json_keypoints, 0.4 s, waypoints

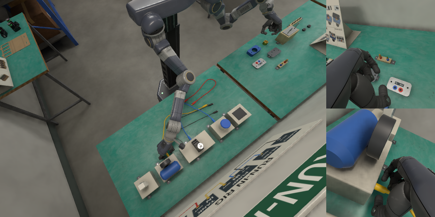R 610 -532 44, 31 0 -95, 1 -100 0, 17, tips 15 24 107, 17 69 108, 7 43 69, -10 42 60, -22 40 54. L 408 442 229, 25 -27 -93, -73 -69 0, 14, tips 17 -26 107, 17 -67 108, 6 -43 74, -10 -40 66, -22 -39 59. Base. Camera 716 -514 1004, -37 13 -92, 57 81 -11
{"right": {"points": [572.4, -531.9, 158.3, 609.9, -513.6, 44.3, 610.2, -550.3, 44.4], "thumb": [15.0, 24.3, 107.2], "index": [17.2, 69.1, 107.6], "middle": [6.7, 43.0, 69.5], "ring": [-10.1, 41.6, 59.5], "little": [-22.0, 40.3, 54.3]}, "left": {"points": [377.4, 474.8, 340.9, 395.3, 430.5, 229.5, 420.2, 454.0, 229.4], "thumb": [17.2, -26.2, 106.5], "index": [17.2, -67.5, 107.8], "middle": [6.4, -43.5, 73.9], "ring": [-10.0, -40.3, 65.8], "little": [-21.6, -38.8, 59.5]}, "base": [0.0, 0.0, 0.000]}

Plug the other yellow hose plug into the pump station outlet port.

{"right": {"points": [539.6, -476.0, 184.1, 574.9, -453.2, 70.4, 579.9, -487.6, 70.4], "thumb": [17.0, 26.3, 106.2], "index": [17.0, 68.5, 107.4], "middle": [6.5, 43.5, 74.5], "ring": [-10.1, 41.0, 63.9], "little": [-21.5, 39.6, 58.3]}, "left": {"points": [377.8, 474.7, 340.8, 395.8, 430.5, 229.4, 420.4, 453.7, 229.3], "thumb": [17.1, -26.7, 106.4], "index": [16.6, -67.6, 108.4], "middle": [6.4, -43.3, 73.8], "ring": [-10.0, -40.4, 65.5], "little": [-21.1, -39.3, 59.1]}, "base": [-0.2, 0.0, 0.000]}
